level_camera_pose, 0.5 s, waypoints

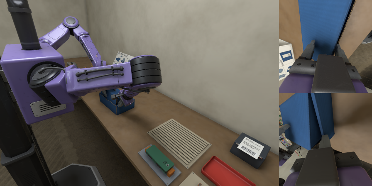R -102 481 741, -39 82 43, 55 58 -60, 0. L -192 453 862, 21 96 18, -71 28 -65, 68. Base. Camera 563, 2 46 89, 100 -5 0
R475620435461582543555558440000 L452613465521596518429528435068 B500500500

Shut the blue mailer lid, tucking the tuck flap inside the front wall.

R475621435461582542555557439000 L450621464513598512427517434075
